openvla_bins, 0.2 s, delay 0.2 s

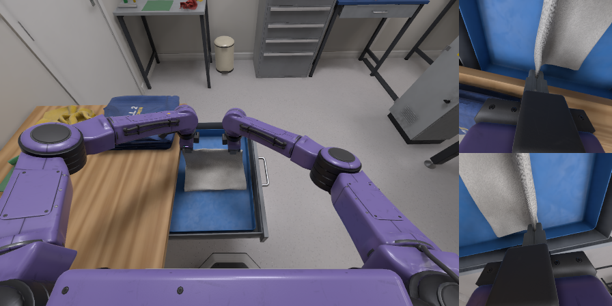R 16 -9 821, -1 48 88, -3 -88 48, 5. L -177 -16 802, -14 48 87, 3 88 -48, 5. Base. Head 0 56. Camera 1483, 0 -56 -83

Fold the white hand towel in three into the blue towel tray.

128 128 128 129 128 130 0 128 128 128 128 128 128 0 128 128 128 128 128
